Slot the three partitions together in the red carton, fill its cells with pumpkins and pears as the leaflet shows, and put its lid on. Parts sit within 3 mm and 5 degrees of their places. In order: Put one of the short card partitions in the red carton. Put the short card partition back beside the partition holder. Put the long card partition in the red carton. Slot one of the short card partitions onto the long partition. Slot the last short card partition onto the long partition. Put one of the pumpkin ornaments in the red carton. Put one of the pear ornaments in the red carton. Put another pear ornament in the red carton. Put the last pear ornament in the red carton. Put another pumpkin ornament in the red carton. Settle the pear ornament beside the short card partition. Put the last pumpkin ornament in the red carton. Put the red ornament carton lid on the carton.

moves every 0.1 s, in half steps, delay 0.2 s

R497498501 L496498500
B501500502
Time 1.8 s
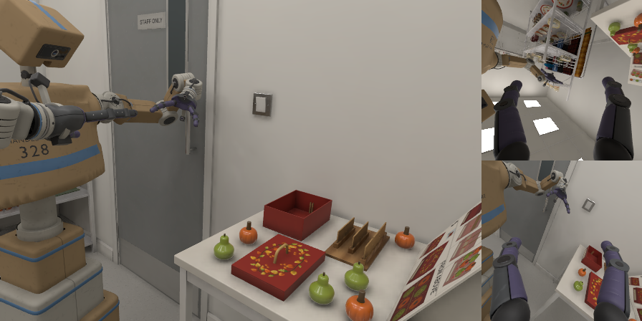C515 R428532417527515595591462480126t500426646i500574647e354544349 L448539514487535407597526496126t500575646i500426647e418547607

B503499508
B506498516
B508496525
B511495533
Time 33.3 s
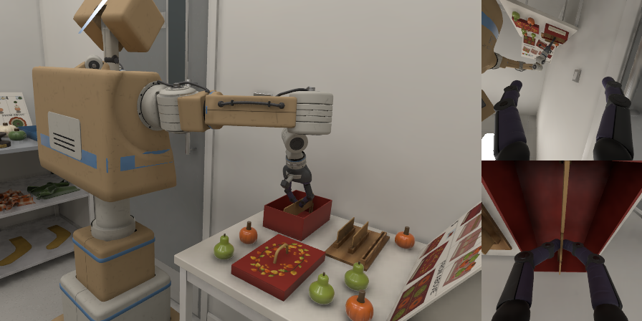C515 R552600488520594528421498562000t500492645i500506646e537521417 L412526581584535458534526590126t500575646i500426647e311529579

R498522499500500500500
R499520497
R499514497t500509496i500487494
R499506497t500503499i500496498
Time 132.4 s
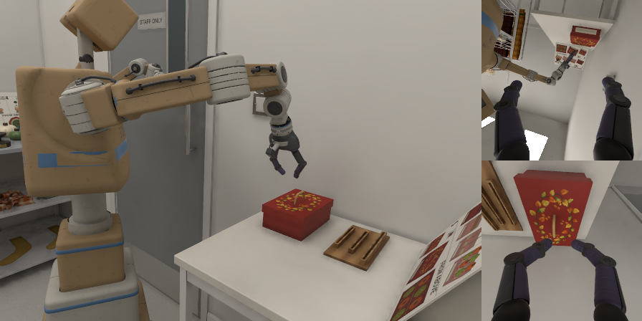C515 R541573482527590533421501562030t500477646i500523646e491506414 L438526574557535425571526566126t500575646i500426647e346528618

hold
hold
hold
hold
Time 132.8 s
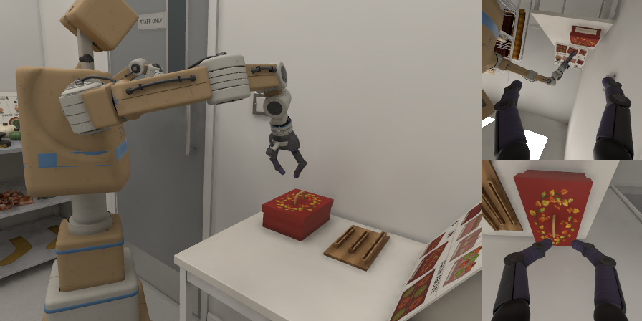C515 R541573482527590533421501562030t500477646i500523646e491506414 L438526574557535425571526566126t500575646i500426647e346528618

done
